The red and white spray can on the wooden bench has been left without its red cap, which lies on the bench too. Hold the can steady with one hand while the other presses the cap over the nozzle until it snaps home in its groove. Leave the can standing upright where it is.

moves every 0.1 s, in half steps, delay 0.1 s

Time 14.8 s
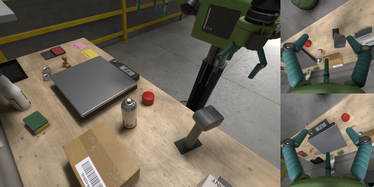C544 R515547421500600500570500429102e520503489 L576564348500600500570500429102e645520354

hold
R500504498 L491506506498500502500
R497510492496500503500 L476516514493500507500
R496522485493502505500 L450534528486500516500
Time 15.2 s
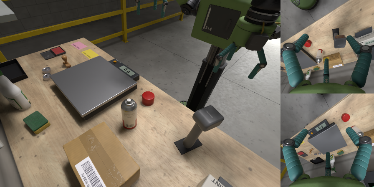C544 R515547420500600500570500429102e520503489 L576564348500600500570500429102e645520354

R492534477489504510500 L422552545480498525500
R490542473487504510500 L402566558477498532500
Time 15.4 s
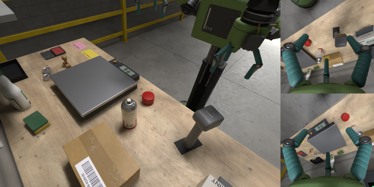C544 R515549419498600498570500429102e520504489 L572567351496600496570500429102e643520354

R487548470485506510500 L389576566478498538500e458508503
R487548468483504511500 L385580567480498542500
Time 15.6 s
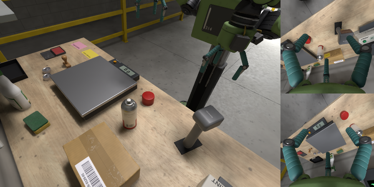C544 R514551418496600496569500428102e520504489 L567571354490599491571501429102e642521354

R488550465482504511500 L385584567483500543500
R488548465481504509500 L387586567485500545500
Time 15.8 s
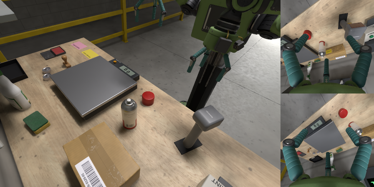C544 R513556415492599491568498427102e518506490 L556578360477596484571505430102e636522354

R488550465481506509500 L389588566489500546500
R488550465481506507500e490512504 L389590564493502546500
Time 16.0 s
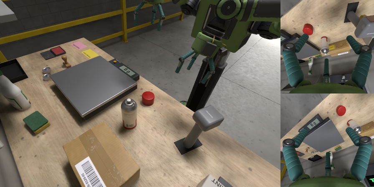C544 R512559412490599487568497427102e518506490 L549583364469593480571508430102e633523355

R488548465481504507500e490512504 L390594562495502545500
R490548465479504505500e490512504 L394600559499504545500
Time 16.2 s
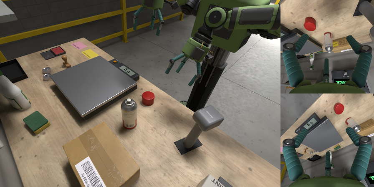C544 R511564409487597481566494425102e516508490 L538592370456587477569517429102e624528355

R491546467478504503500 L400606556501504542500
R491544469480504503500 L410608547502504536500
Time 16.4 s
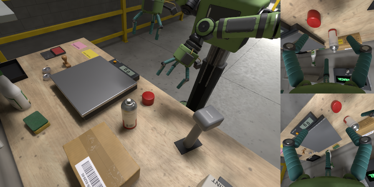C544 R511566407486596477566492425102e516508490 L532597373448582477567522429102e621531356

R491540471482504503500 L423606537503504530500
R492534477486502502500 L441590524501502520500
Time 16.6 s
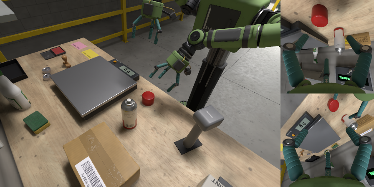C544 R510571404485594471565488425102e515510490 L523608378438576478562530428102e613542357

R495524483488502500500 L463572510500502512500
R498516490 L480546503
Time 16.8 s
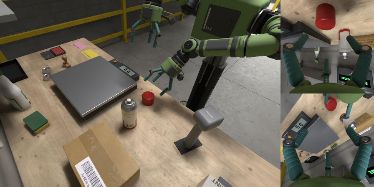C544 R509574402484593468564485425102e514512490 L518615380434572479560534428102e610549358

hold
R500502498498500500500 L498510498500500502500
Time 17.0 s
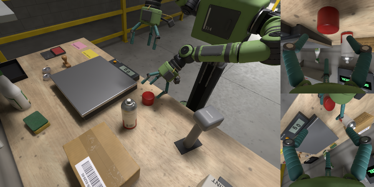C544 R509575401484593466564483425102e513512490 L517619380433571479559535427102e610551358

hold
hold
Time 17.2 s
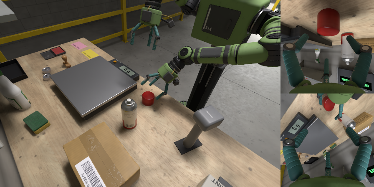C544 R509575401484592465564483425102e513512490 L517619380433571479559535427102e610551358

hold
hold
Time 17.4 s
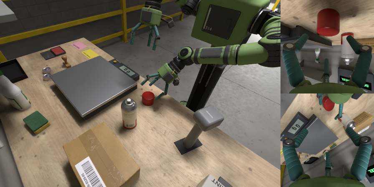C544 R509575401484592465564483425102e513512490 L516620380432571479559535427102e610552358

L496508499
L491518497
L485534496
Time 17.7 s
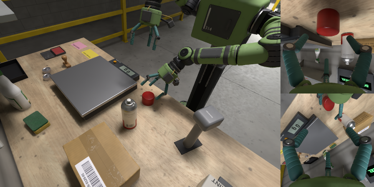C544 R509575401484592465564483425102e513512490 L516620380432571479559535428102e609552358

L481546493
L479552493
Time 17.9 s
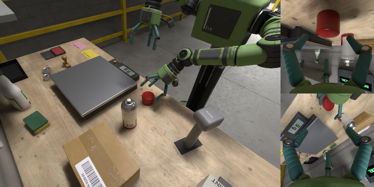C544 R509575401484592465564483425102e513512490 L515622380432571479559535428102e608554359

L478550491
L483540495
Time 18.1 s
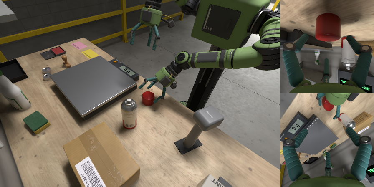C544 R509575401484592465564483425102e513512490 L513627379433571479559535428102e607557360

L489528496
hold
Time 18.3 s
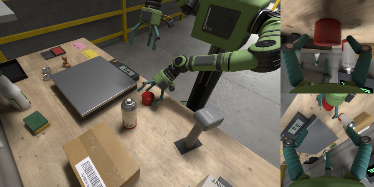C544 R509575401484592465564483425102e513512490 L512629379433571479559535428102e606559360

L498508498
hold
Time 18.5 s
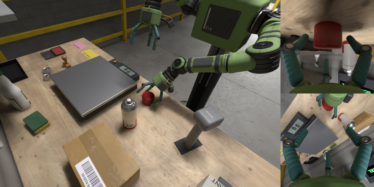C544 R509575401484592465564483425102e513512490 L512631378432571480559535428102e606560361

L500500500500500500468
L500500500
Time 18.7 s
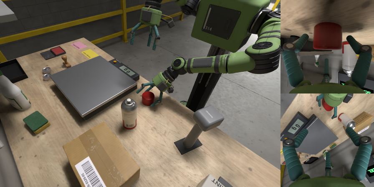C544 R509575401484592465564483425102e513512490 L511631378432571479559535428102e606560361

hold
hold
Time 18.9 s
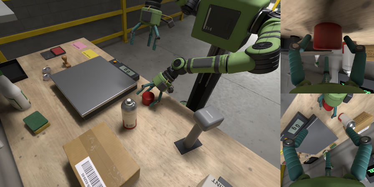C544 R509575401484592465564483425102e513512490 L511631378432571480559536427076e606560361

hold
hold
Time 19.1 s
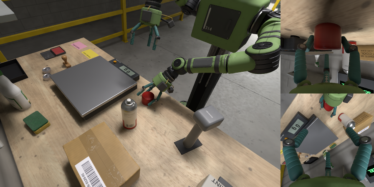C544 R509575401484592465564483425102e513512490 L511631378432571480559535428074e606560361

hold
L500482500500500500496e496484501
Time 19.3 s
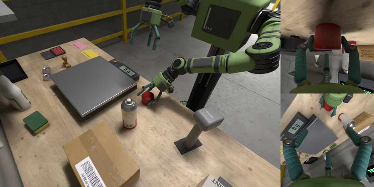C544 R509575401484592465564483425102e513512490 L511631378432571479559535428073e606560361

L498462498e500464498
L495428493
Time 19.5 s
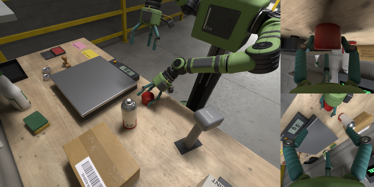C544 R509575401484592465564483425102e513512490 L511630378432571479559535427073e606558361

L492400485
L486380476
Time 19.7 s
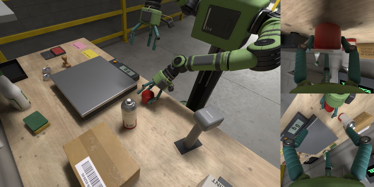C544 R509575401484592465564483425102e513512490 L511625378432571479559535428073e606553360

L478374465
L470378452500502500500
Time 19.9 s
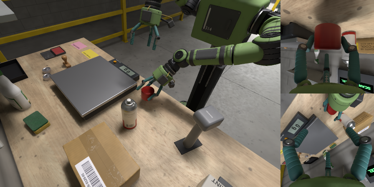C544 R509575401484592465564483425102e513512490 L510616376432571479559535428073e607547360

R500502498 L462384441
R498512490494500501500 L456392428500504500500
